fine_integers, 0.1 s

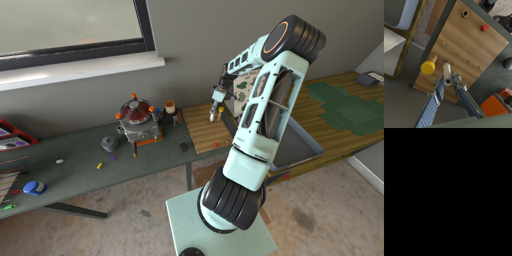R 539 -223 911, 13 12 -98, -70 72 0, 22. Base. Camera -9 110 1538, 57 -20 -79, -33 -94 0
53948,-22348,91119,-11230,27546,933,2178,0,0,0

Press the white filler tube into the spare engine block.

53957,-22195,95909,-11239,27556,936,0,15,0,-2
